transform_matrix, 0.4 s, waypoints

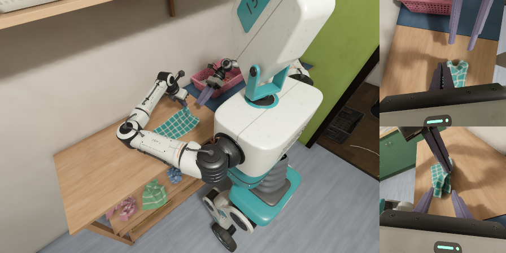R 463 -89 105, 4 81 -59, 86 -33 -40, 54. L 507 -8 115, 11 -39 -91, -97 -26 -1, 3. Base. Camera -118 419 773, 54 -38 -75, -66 -75 -9
right matrix: 0.517 0.855 0.043 0.463 0.486 -0.334 0.807 -0.089 0.705 -0.396 -0.589 0.105; gripper: 0.054
left matrix: 0.234 -0.965 0.114 0.507 -0.882 -0.261 -0.393 -0.008 0.410 -0.008 -0.912 0.115; gripper: 0.003
base: 0.000 0.000 0.000

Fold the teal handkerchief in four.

right matrix: 0.538 0.843 -0.006 0.475 0.467 -0.292 0.834 -0.055 0.701 -0.452 -0.551 0.091; gripper: 0.051
left matrix: 0.222 -0.969 0.112 0.502 -0.880 -0.248 -0.406 0.004 0.421 -0.008 -0.907 0.128; gripper: 0.006
